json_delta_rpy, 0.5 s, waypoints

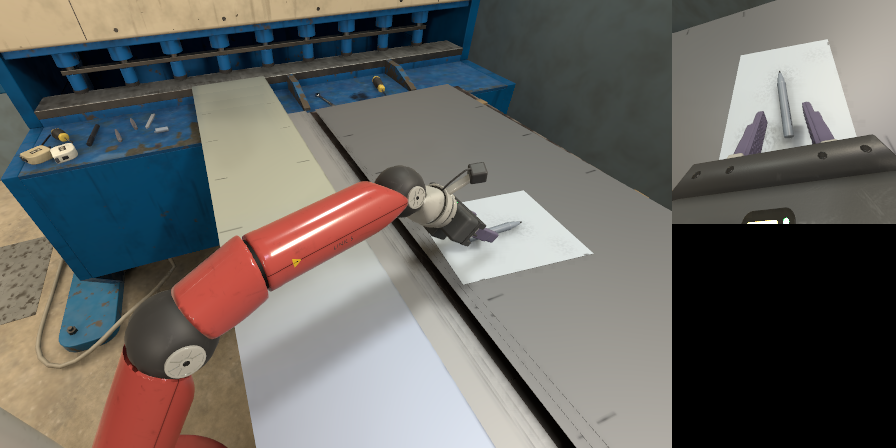R 762 177 59, 81 1 -58, 2 -100 1, 50. Camera 353 -191 506, 24 70 -67, 94 -35 -2

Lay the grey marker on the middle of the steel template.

{"arm": {"position": {"x": -77.8, "y": -0.7, "z": 55.4}, "rotation": {"roll": 0.0, "pitch": 0.1, "yaw": 0.0}}}
